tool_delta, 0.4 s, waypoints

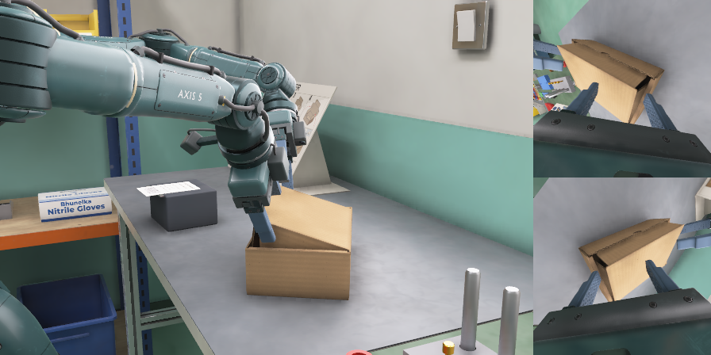R 2 235 808, 22 82 53, 12 -56 82, 80. L 30 237 985, 6 83 -56, 13 55 83, 80. Base. Camera 358, 0 22 97, 100 1 0

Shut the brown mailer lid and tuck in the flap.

R503501498 L500500500500500500500 B500500500
